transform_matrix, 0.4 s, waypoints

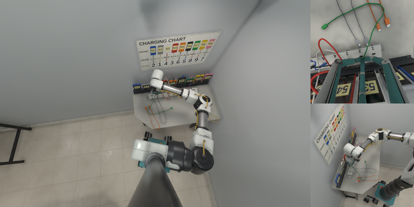R 523 92 84, 3 1 -100, 37 93 2, 0, tips 0 -4 200, 6 5 200, -4 4 200. Base. Camera 39 7 1077, 35 7 -93, 20 -98 0
matrix: -0.928 0.371 0.033 0.523 0.371 0.929 0.007 0.092 -0.028 0.019 -0.999 0.084; gripper: 0.000; thumb: 0.000 -0.004 0.200; index: 0.006 0.005 0.200; middle: -0.004 0.004 0.200
base: 0.000 0.000 0.000

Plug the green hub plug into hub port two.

matrix: -0.928 0.371 0.033 0.501 0.371 0.929 0.007 0.084 -0.028 0.019 -0.999 0.087; gripper: 0.015; thumb: 0.000 0.012 0.194; index: -0.012 -0.007 0.192; middle: 0.013 -0.008 0.192
